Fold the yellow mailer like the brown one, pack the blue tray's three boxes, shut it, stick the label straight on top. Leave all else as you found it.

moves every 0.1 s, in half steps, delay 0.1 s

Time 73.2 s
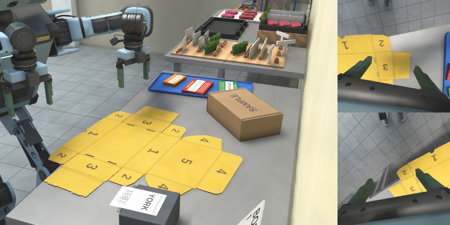C526 R401627511500600500569500573110e334584475 L471633584500600499569500573110e471591660

hold
R500496500 L500496500
R500488500e504506500 L500488500e502506496
R500476500e504504500 L500476500e504506495
R500466500e504490500 L500466500e502492496
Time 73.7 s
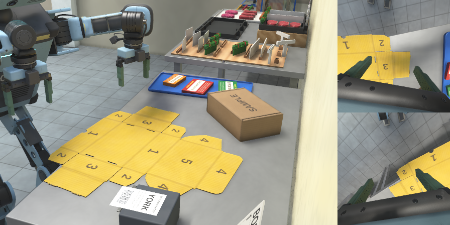C526 R401624512500600500569500573110e334585475 L471630584500600499569500573110e472592660

R500456500e505480504 L500456500499500498500e500482496
R500448500499500498500e503474505 L499448498e497478492
R500446500e504470507 L499446498e498474489
R500450500e503466505 L500450500e498470494
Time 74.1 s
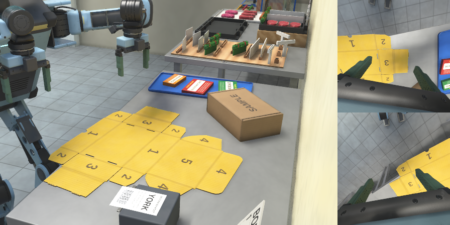C526 R401613512501600500569499573110e335579476 L471618584501600499569500573110e472587658

R500460500e502470506 L500460500e497472495
R500458500e502468506 L500458500e497470495
R500454500e500462507 L500454500e496466498
R498454501e500460507 L500454500e496464498
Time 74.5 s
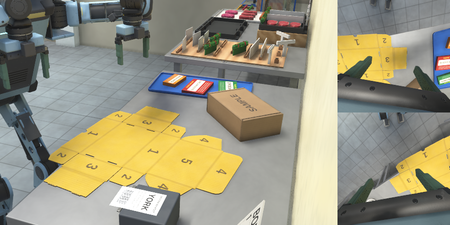C526 R401603512501600500569499573110e335571477 L471609585501600499568500573110e471580657

R500460500e499462506 L500458500499500498500e495468496
R500460500e498462508 L500460500e496468498
R500460500499500498500e498462508 L500460500e494468499
R498456501e496460509 L500456500e493464497
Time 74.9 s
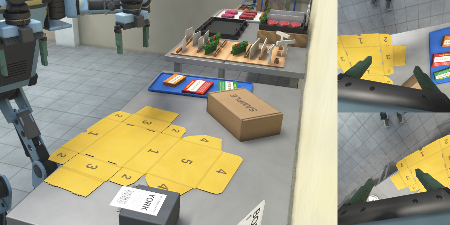C526 R401594512501600499569499572110e334563479 L471599585501600499568500573110e470573657

R500452500e498454511 L499452498e492460498
R500458500e496456512 L500458500e490460499
R500458500e494456513 L500458500e490462499
R500458500e494456516 L500458500e487464499
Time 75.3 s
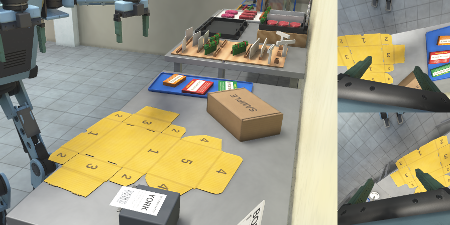C526 R401583512502600499569499573110e333553481 L471589584501600498568500573110e468564656

R500464500e492458517 L500464500e487466499
R500472500e492462517 L500472500e486468500
R502484499501500502500e493470519 L500482500501500502500e483476499
R502496499e497488514 L501496497e490494495
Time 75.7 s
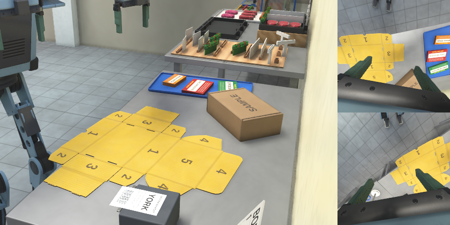C526 R401577512501600500569500572110e331545485 L471583585500600499569501573110e465557656

R502504499501500502500e500502504 L502504499e497508495
L500508500
hold
hold
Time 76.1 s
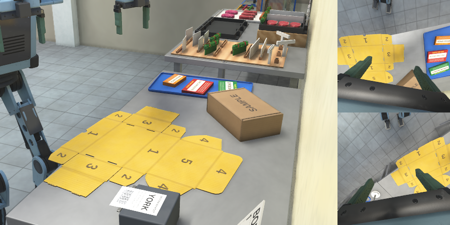C526 R401578511500600500569500572110e332546485 L471584584500600499568501573110e464559655

L498498501500500500500
L500498500 B502501500
B511505500
B524512501
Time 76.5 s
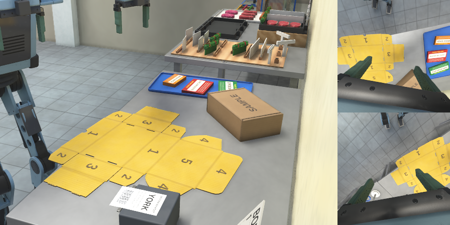C526 R401578511500600500569500572110e332546485 L471583584500600499568500573110e465559655

B537518502
B546522502
B552525502
B553526503
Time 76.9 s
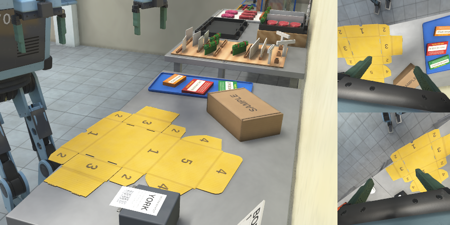C526 R420578506500600500569500573110e347546480 L490584579500600499568501573110e479558651

B551525503
B546522502
B538518501
B527513501
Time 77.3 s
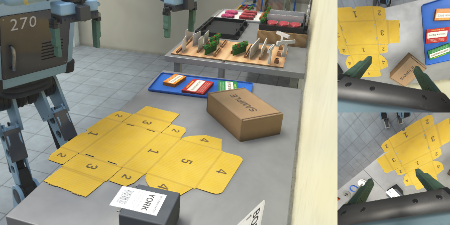C526 R446578498500600500568500573110e377546472 L516584572500600499568501574110e507558643

B513507501
hold
hold
hold
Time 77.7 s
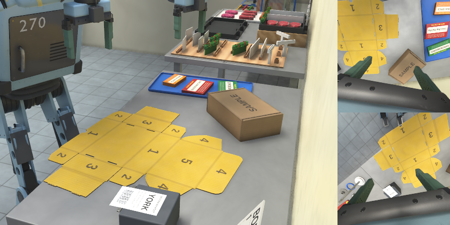C526 R450578498500600500568500573110e381546471 L519584572500600499567501574110e511558642

hold
hold
hold
hold
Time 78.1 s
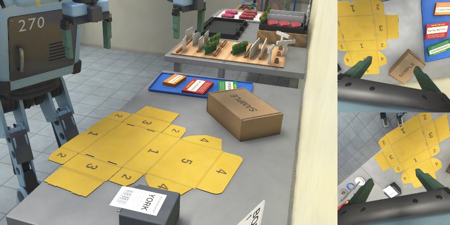C526 R450578498500600500568500573110e380546471 L519584572500600499567501574110e510558643

hold
hold
R502502499500500500460 L505502497499500498500
R503512493500498500460e496494498 L519504485492504491500e500492507
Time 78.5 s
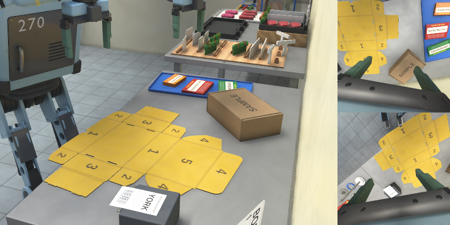C526 R449578498500600500568500573103e380546471 L519584572500600499567500574110e511558643

R504522488500496500460e492488498 L538506471483508480500e500486512
R506526484500496500460e492484498 L563504453475514464500e499494513
R506526484500496500460e493486497 L580500440469520451500e498504511
R506528484500496500460e496498498 L586490434467526445500e498516508
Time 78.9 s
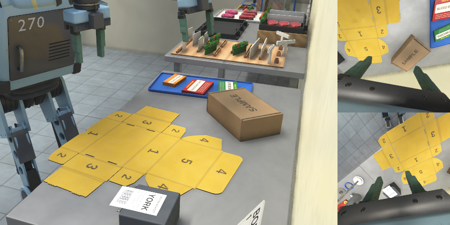C526 R451583495500600500566500575045e379543470 L531584562524595481574495567110e510557645

R506528484500496500460 L583474433471530440500
R508528486500496500469 L574460437477532437500
R506528484500496500500 L562452437480536435500
R506526484500496500500 L550444437483538432500
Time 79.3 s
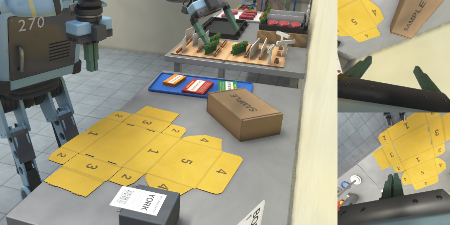C526 R452590491500600500563500577000e379545470 L548577548555571456580469551110e510560646

R508526486500496500500 L536438437488540429500
R508528486500496500500 L515432438492542427500
R506530484500496500500 L496432438495542425500
R506528484499496498500 L478434438499544423500
